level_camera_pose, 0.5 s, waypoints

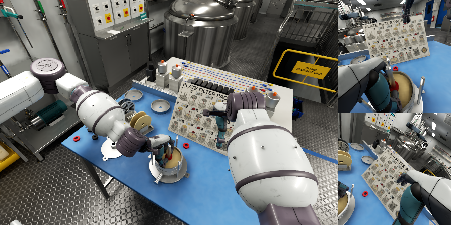R 213 523 469, 1 100 0, 14 0 99, 119, tips 21 -28 143, 30 144 145, 6 144 146. L 15 697 438, 34 93 -15, -42 0 -91, 16, tips 25 -33 133, 26 -82 135, 9 -55 83. Base. Camera 773, 2 68 73, 100 -2 0
R553631367501600500514500599119t500500500i500500500m500500500 L504674360534593485458500409016t500500500i500500500m500500500 B500500500

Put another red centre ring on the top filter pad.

Rt499500500i500501500 L504667360534593485458500409019t500503500i500498501
